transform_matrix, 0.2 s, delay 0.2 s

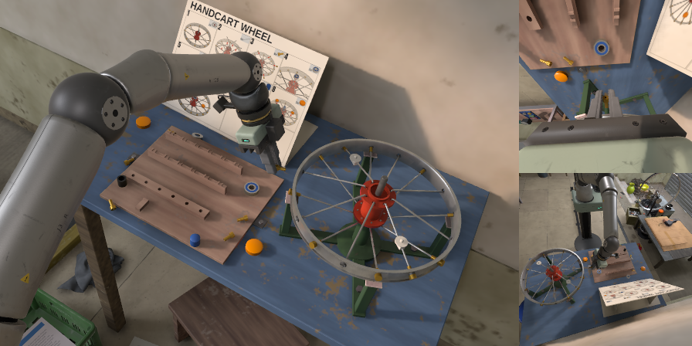R 727 -66 111, 1 -41 -91, 100 1 0, 11. Camera 37 -334 916, 61 26 -75, 48 -87 9
matrix: -0.012 1.000 0.005 0.727 0.913 0.013 -0.409 -0.066 -0.409 0.000 -0.913 0.111; gripper: 0.011

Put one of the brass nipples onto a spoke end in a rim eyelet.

matrix: -0.004 1.000 0.003 0.727 0.905 0.005 -0.426 -0.092 -0.426 0.001 -0.905 0.122; gripper: 0.000
